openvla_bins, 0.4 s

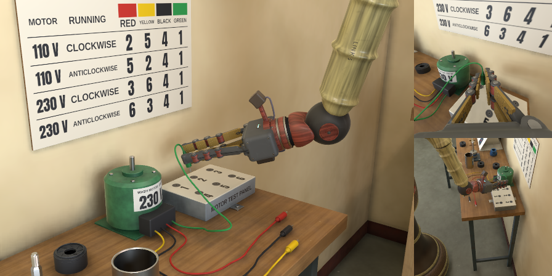R -30 35 939, -93 23 30, 18 -43 88, 10. Base. Camera 419, 0 -96 -29

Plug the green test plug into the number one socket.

115 136 133 117 142 176 0 128 128 128
